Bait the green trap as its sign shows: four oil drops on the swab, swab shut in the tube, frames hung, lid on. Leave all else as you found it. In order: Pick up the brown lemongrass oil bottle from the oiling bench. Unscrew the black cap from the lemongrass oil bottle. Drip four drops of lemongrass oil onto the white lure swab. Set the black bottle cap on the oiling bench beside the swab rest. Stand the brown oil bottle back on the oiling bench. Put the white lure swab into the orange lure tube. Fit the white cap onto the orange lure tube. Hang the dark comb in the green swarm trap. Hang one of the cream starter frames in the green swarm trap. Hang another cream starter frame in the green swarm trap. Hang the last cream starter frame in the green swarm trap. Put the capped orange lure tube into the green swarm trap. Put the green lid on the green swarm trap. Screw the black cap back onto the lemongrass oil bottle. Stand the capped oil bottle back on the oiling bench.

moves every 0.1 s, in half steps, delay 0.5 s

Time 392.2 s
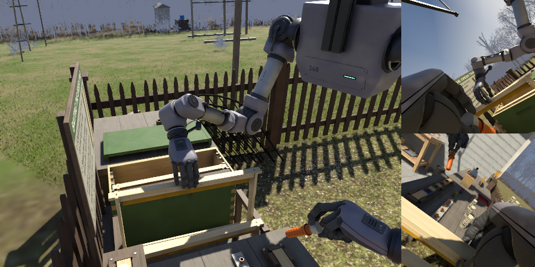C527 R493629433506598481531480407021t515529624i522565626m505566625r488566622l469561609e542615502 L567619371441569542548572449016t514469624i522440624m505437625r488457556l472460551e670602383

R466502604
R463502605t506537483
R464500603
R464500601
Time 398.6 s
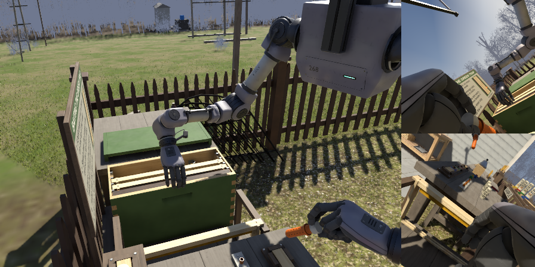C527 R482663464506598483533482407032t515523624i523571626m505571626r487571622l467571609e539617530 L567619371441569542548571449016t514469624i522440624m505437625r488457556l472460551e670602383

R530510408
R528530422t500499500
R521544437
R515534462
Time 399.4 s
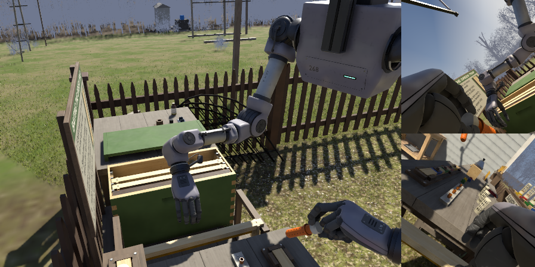C527 R495667424506598481531480407035t515522624i523572626m505572626r487572622l467573609e548615496 L567619371441569542548571449016t514469624i522440624m505437625r488457556l472460551e670602383

R500522500
R500540500498500498500
R502544500
R502540502t500501500i500496499m500498499r500498500l500498500
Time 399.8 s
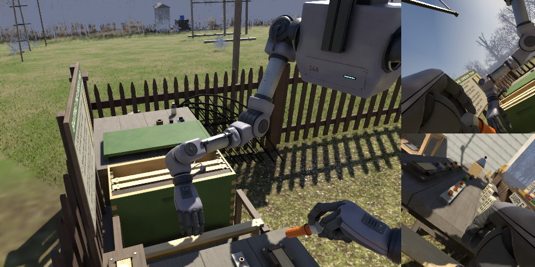C527 R496670421506598481531480407035t515522624i523572626m505572626r487572622l467573609e549615495 L567619371441569542548572449016t514469624i522440624m505437625r488457556l472460551e670602383

R502532502t500505500i499493499m500494499r500495500l501495500
R500524500m500495500r500495500
R498514500i500499500m500496500r500495500l501495500
Rt500503500i500502500m500496500r500494500l501495500
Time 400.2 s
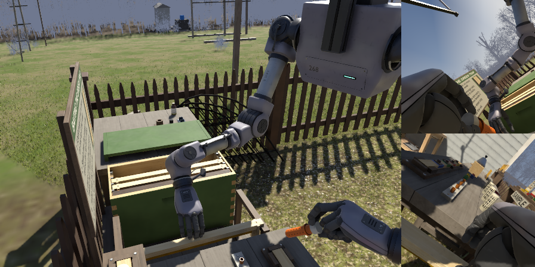C527 R496676421507598480531479407035t515522624i523572626m505572626r487572622l467573609e547614495 L567619371441569542548572449016t515469624i522440624m505437625r488457556l472460551e670602383

Rt500499500m500495500l501495500
R502500500i500501500m500501500r500499500
Rt501515496i499492498m500498499r500497499
Rt503531490i499484496m500495498r500496498
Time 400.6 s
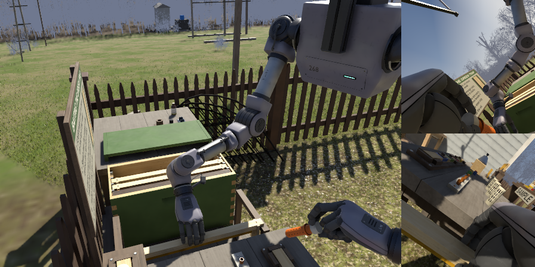C527 R496682421507598480531479407026t515525624i522566625m505567625r487568622l467568609e545613494 L567619371441569542548572449016t515469624i522440624m505437625r488457556l472460551e670602383

Rt504539483i498480493m500490496r501493498
R500496498t504536485
R500482498t504536484i498481493m500488495l500498500
R500460500
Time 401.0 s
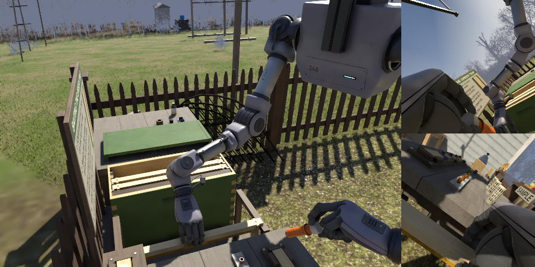C527 R496682421507598480531479407028t515524624i522569625m505566625r488565622l469563609e545613494 L567619371441569542548572449016t515469624i522440624m505437625r488457556l472460551e670602383

R498428500m500489496
R498400500
R498390500
R498388500
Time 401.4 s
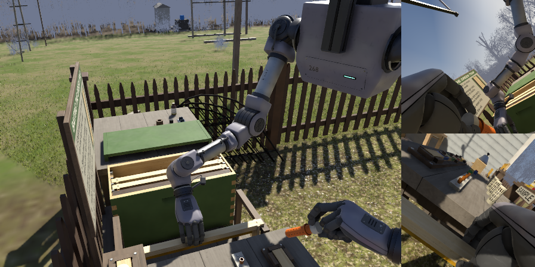C527 R496682421507598480531479407021t515529624i522565625m505565625r488565622l469563609e546614494 L567619371441569542548572449016t515469624i522440624m505437625r488457556l472460551e670602383

R498392498
R498388498
R500390498
R500390500
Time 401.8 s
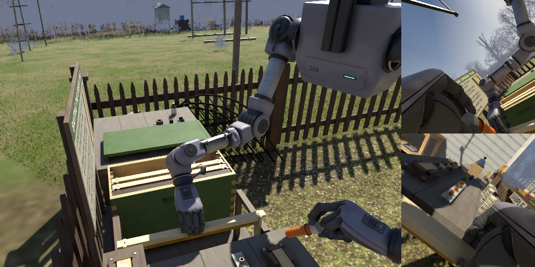C527 R496665421506598480531479407021t515529624i522565625m505565625r488565622l469561609e550616496 L567619371441569542548572449016t515469624i522440624m505437625r488457556l472460551e670602383

R498388502
R495392507 Lt504465484i499517493
R486408532
R477432561
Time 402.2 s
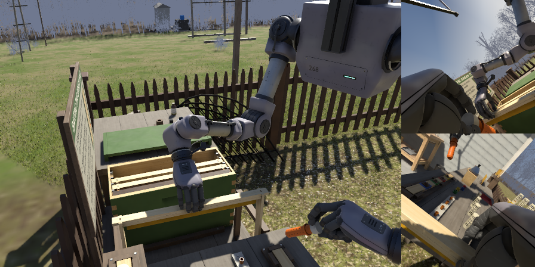C527 R496642421506598480531479407021t515529624i522565625m505565625r488565622l469561609e549614493 L567619371441569542548572449016t515469624i522440624m505437625r488457556l472460551e670602383

R471464586
R466488600
R463500605
R464502603
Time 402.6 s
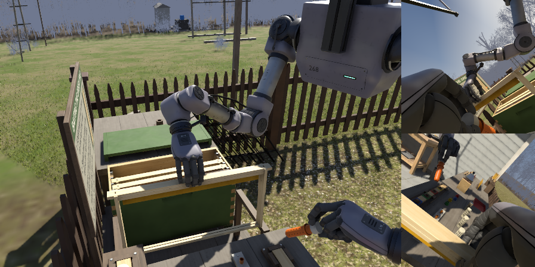C527 R496618422506598480531479407021t515529624i522565625m505565625r488565622l469561609e543611491 L567619371441569542548572449016t515469624i522440624m505437625r488457556l472460551e670602383

R464502601
R463500605
R466500604
R466500602
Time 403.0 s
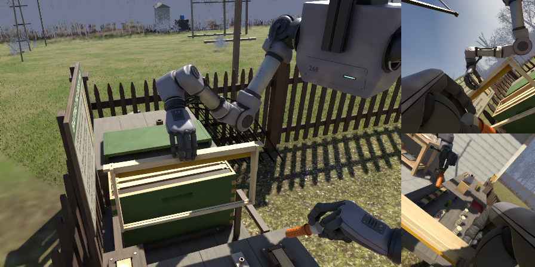C527 R490612441506598480531479407021t515529624i522565625m505565625r488565622l469561609e532612514 L567619371441569542548572449016t514469624i522440624m505437625r488457556l472460551e670602383

R464502601
R464500603
R464500603
R464500603
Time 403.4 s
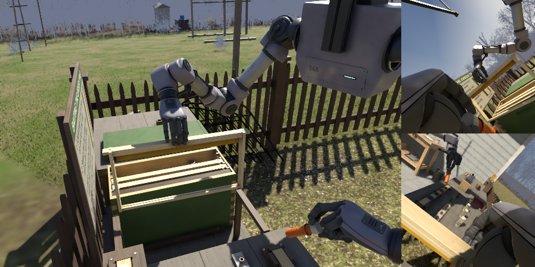C527 R482612464506598480531479407021t515529624i522565625m505565625r488565622l469561609e523605545 L567619371441569542548572449016t514469624i522440624m505437625r488457556l472460551e670602383

R464500603
R463500605
R466500602
R467498596
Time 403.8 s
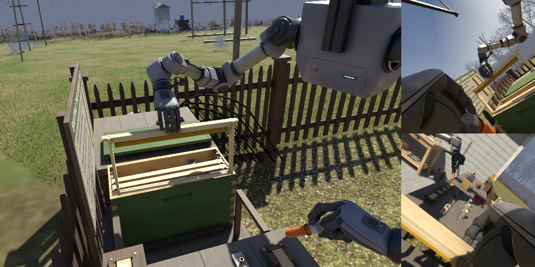C527 R474613489507598480531479407021t515529624i522565625m505565625r488565622l469561609e520587572 L567619371441569542548572449016t514469624i522440624m505437625r488457556l472460551e670602383

R479498559
hold
R502500500
hold
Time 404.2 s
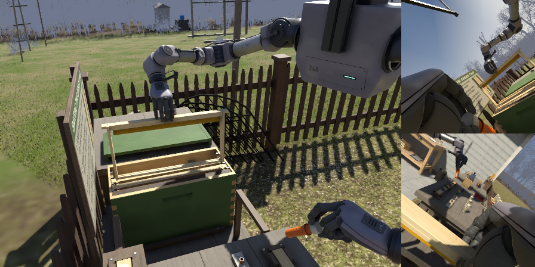C527 R467613509507598480531479407021t515529624i522565625m505565625r488565622l469561609e520566586 L567619371441569542548572449016t514469624i522440624m505437625r488457556l472460551e670602383

hold
R500524498504496501500
R500552498508492503500
R503574496
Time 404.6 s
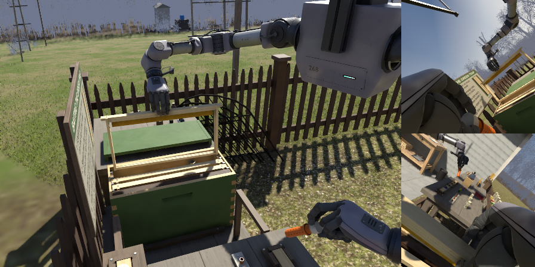C527 R464613519507598480531479407021t515529624i522565625m505565625r488565622l469561609e520561588 L567619371441569542548572449016t514469624i522440624m505437625r488457556l472460551e670602383

R500586500
R500600500
R500604498
R500608498
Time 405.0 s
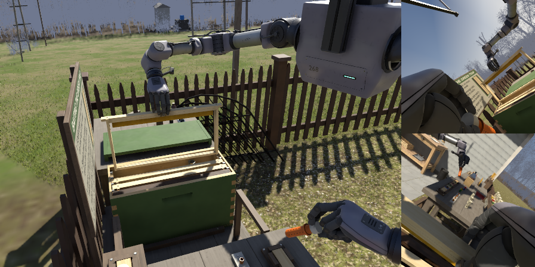C527 R464616519507598482533481408021t515529624i522565625m505565625r488565622l469561609e521568586 L567619371441569542548572449016t514469624i522440624m505437625r488457556l472460551e670602383

R498608500
R498598500
R500588500
R500580500
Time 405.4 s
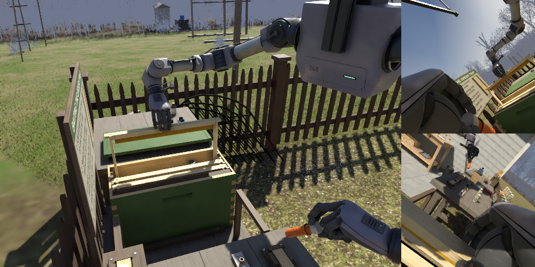C527 R464639519506598483534482408021t515529624i522565625m505565625r488565622l469561609e523584577 L567619371441569542548571449016t514469624i522440624m505437625r488457556l472460551e670602383

R500566498
R498536498 Lt506465484
R498510500
hold
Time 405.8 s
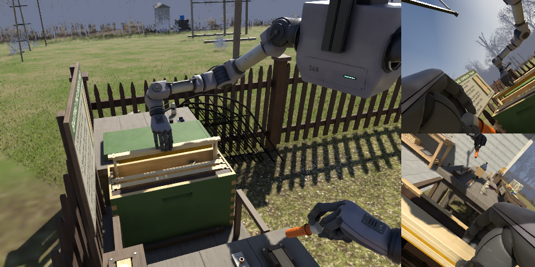C527 R464659519506598483534482408021t515529624i522565625m505565625r488565622l469561609e525597565 L567619371441569542548571449016t514469624i522440624m505437625r488457556l472460551e670602383

R500498502
R500500500
R500504498502498502500
R500508498
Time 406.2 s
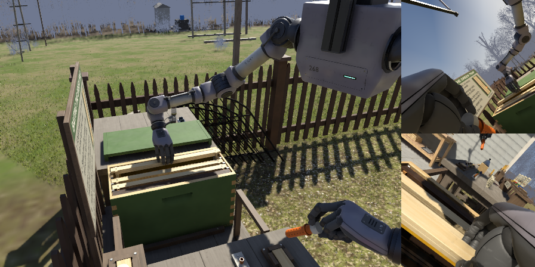C527 R464671518506598483534482408021t515529624i522565625m505565625r488565622l469561609e524600558 L567619371441569542548571449016t515469624i522440624m505437625r488457556l472460551e670602383

R502514498502498502500
R500516500
R500514500
R500512500t503528489i499486495m500492497r500495498
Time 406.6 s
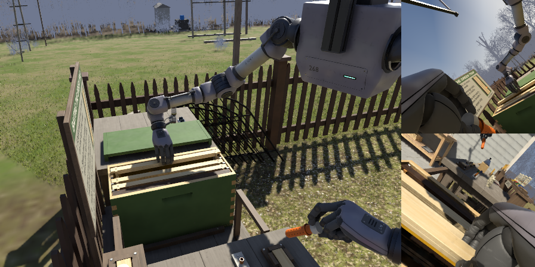C527 R464671519506598484534483408021t515529624i522565625m505565625r488565622l469561609e524600558 L567619371441569542548572449016t515469624i522440624m505437625r488457556l472460551e670602383

R500512500t501510498i500495499m500497499r500498499
R500510500t500499500i500501500m500501500r500501500
R500506500l500501500
Ri500501500m500501500r500501500l500502500
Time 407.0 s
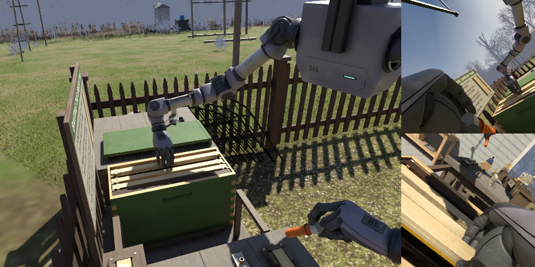C527 R464674518505599485536484408021t515529624i522565625m505565625r488565622l469561609e524601556 L567619371441569542548572449016t515469624i522440624m505437625r488457556l472460551e670602383

Rt499500500m500501500r500501500
R502500500t499499500i500501500m500503500r500502500l499503500
R502480500i500501500
R500456500t500499499
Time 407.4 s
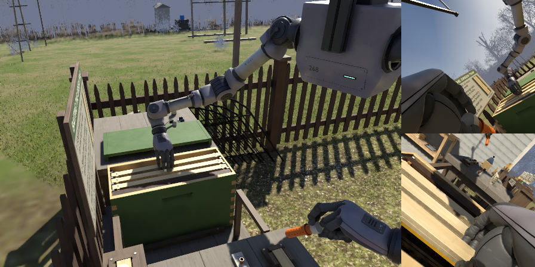C527 R464676518505599484536484408024t516527624i522566625m505566625r488566622l469561609e523601554 L567619371441569542548572449016t515469624i522440624m505437625r488457556l472460551e670602383

R500432502
R500424500t500499500m500499500r500501500l500502500
R502448500l499505500
Rt500500501
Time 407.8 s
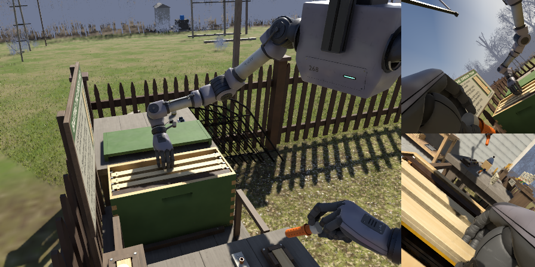C527 R464674518505599484536484408027t515526624i522568625m505568625r487568622l468564609e524601556 L567619371441569542548572449016t515469624i522440624m505437625r488457556l472460551e670602383

hold
Rl500501500
R499498496500502498500t500498500i500502500m500503500r500502499l499502500 L500500500500500498500
R504492476506508489500t500497500i500503501m500504501r500503499l499503500 L500502498497500485500t504465483
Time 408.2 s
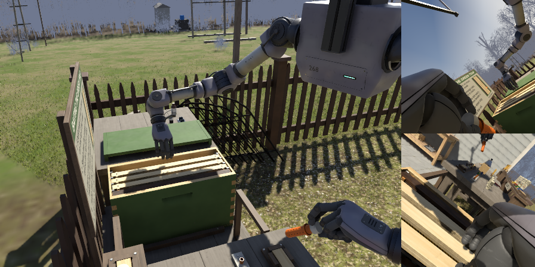C527 R464661519504599485536485408029t515525624i522568625m505568625r487569622l468567609e526597566 L567619371441569542548572449016t515469624i522440624m505437625r488457556l472460551e670602383

R510488453512514480500 L503504494491498472500
R513484439514518476500i500502500r500502500 L504504490490496466500
R515484438517520475500m500501500 L503504492490492466500
R517484438519522475500 L501504494489488468500
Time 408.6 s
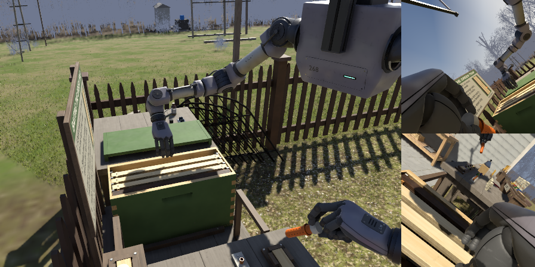C527 R464661518505599485535484408029t515525624i522569625m505568625r487569622l467570609e526597565 L567619371441569542549571450016t515469624i522440624m505437625r488457556l472460551e670602383

R517482438518522477500 L503504494489486470500
R515484438518522477500 L505504495489482472500
R515484436518524477500 L503506494491478472500
R517484436518524479500 L503506494490476474500
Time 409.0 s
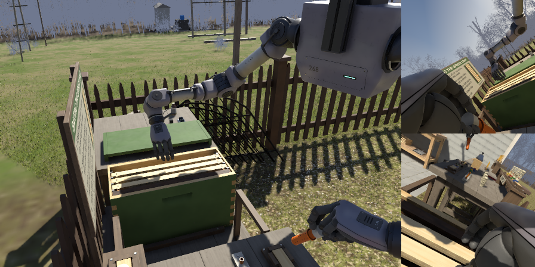C527 R468657505523597495519490402034t515522624i523572625m505572626r487572621l467572609e525601558 L568620369460585534567552447016t515469624i522440624m505437625r488457556l472460551e668602382

R517484440518524481500 L503506494490476476500
R515482438520526481500 L503506496492472478500
R515484438520526481500 L503506496491470480500
R517484438520528481500 L505506495491470482500
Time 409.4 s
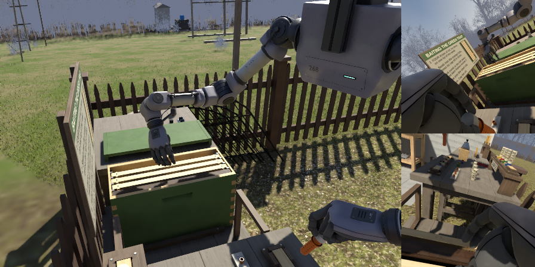C527 R472654493537593501503500400035t515522624i523572625m505572626r487572621l467572609e525606546 L570622367474594524582534453016t515469624i522440624m505437625r488457556l472460551e667604384

R519484440519528483500 L505506495493470484500
R517484440517528485500 L503506494494468487500
R517484440517528485500 L503506494494466487500
R516484444517528485500 L505506497494466489500
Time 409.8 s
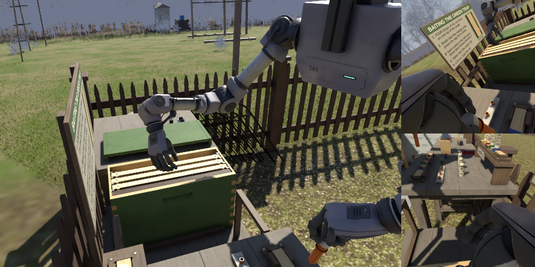C527 R475650480551586506485515402035t515522624i523572625m505572626r487572621l467572609e526609535 L571623366486598513594517470016t515469624i522440624m505437625r488457556l472460551e665608388

R516486444517530487500 L505506497494466491500
R518486442517530487500 L505506497493464493500
R518486444516530489500 L503506494495464493500
R516484444516532489500 L503506494495464495500
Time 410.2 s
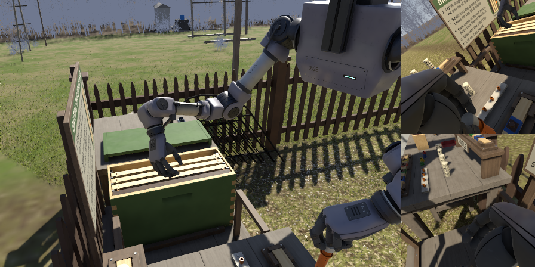C527 R480646467562578505468531410035t515522624i523572625m505572626r487572621l467572609e528610523 L572625364495600506600506493016t515469624i522440624m505437625r488457556l472460551e660614395

R516484446516532489500 L503506494494466497500
R517486448514530490500 L505506497496466497500
R516488456512528492500 L505504495496466497500
R509492471507518495500 L503506494496464499500
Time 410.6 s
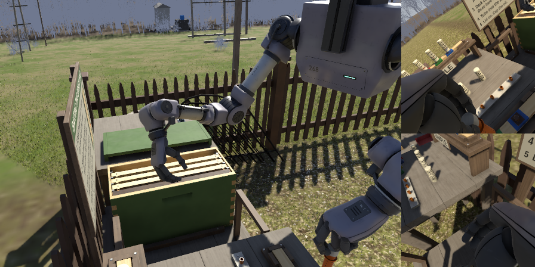C527 R483643455570571499453545424035t515522624i523572625m505572626r487572621l467572609e531611512 L573626363499600502598500520016t515469624i522440624m505437625r488457556l472460551e653620406

L503506496496466499500
L502504498498480500500
hold
hold
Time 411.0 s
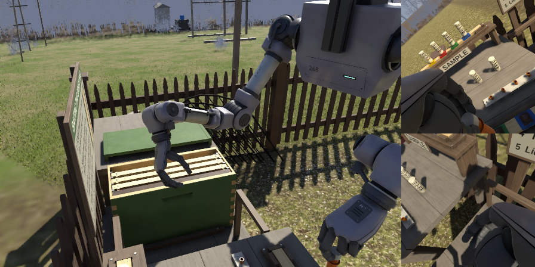C527 R487640443574566489441557442035t515522624i523572625m505572626r487572621l467572609e535611502 L574627362501600499590500544016t515469624i522440624m505437625r488457556l472460551e646623416

hold
hold
B499497499
B498491497
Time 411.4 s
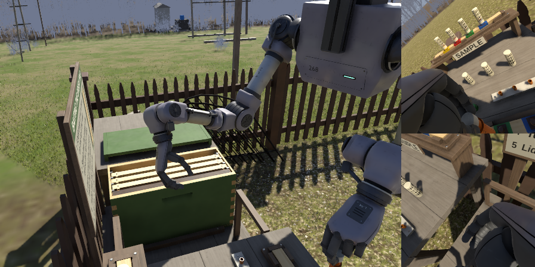C527 R487639442574566488440558444035t515522624i523572625m505572626r487572621l467572609e535611501 L575628361501600498581501558016t515469624i522440624m505437625r488457556l472460551e641625422

B497483495
B495476493
B493470491
B492464490
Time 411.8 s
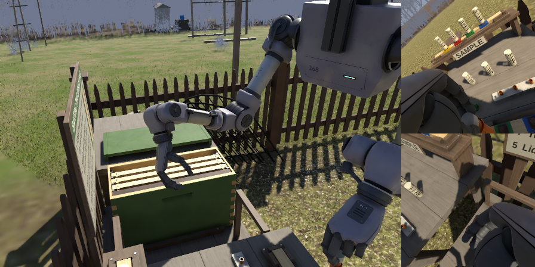C527 R487639442574566488440557444035t515522624i523572625m505572626r487572621l467572609e535611502 L574628361501600497581501558016t515469624i522440624m505437625r488457556l472460551e641625423

L500500502 B491459488
B490452486
B489448485
B488444484
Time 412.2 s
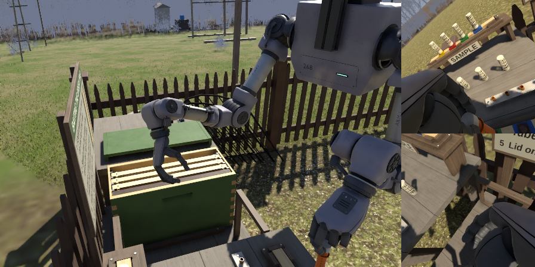C527 R482639454574566486439557445035t515522624i523572625m505572626r487572621l467572609e531611512 L567628371501600498583501556016t515469624i522440624m505437625r488457556l472460551e636625431

B487440482
B486437481
B485434480
B484430479
